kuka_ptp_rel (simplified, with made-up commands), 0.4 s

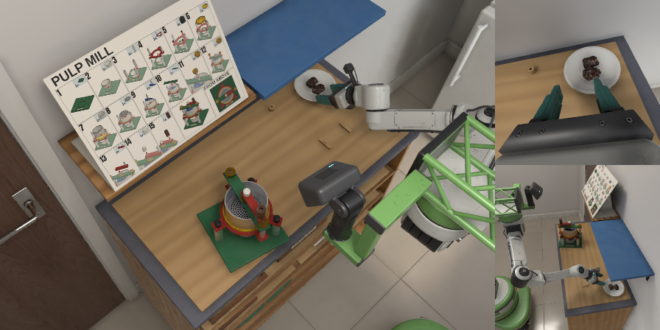R joints 87 86 -119 107 25 -25 -114, 873 -304 84, 77 0 -64, -1 -100 0, 60. Torso joints 399. Base. Camera 259 621 1359, 39 -36 -85, -67 -74 0

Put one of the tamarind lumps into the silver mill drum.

PTP_REL {A1 -1.84, A2 -1.26, A3 -1.80, A4 -10.83, A5 0.76, A6 12.79, A7 -4.21}
